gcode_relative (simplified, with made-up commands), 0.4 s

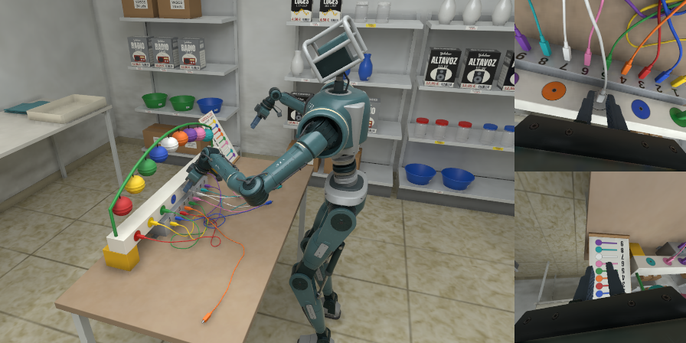R 501 -343 203, 52 21 -83, -38 93 0, 22. L 599 245 116, 57 0 -82, -1 100 -1, 22. Base. Camera -105 1431 890, 28 -84 -46, -95 -31 -1

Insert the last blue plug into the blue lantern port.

T2 G91 G1 X-4.8 Y0.8 Z6.0
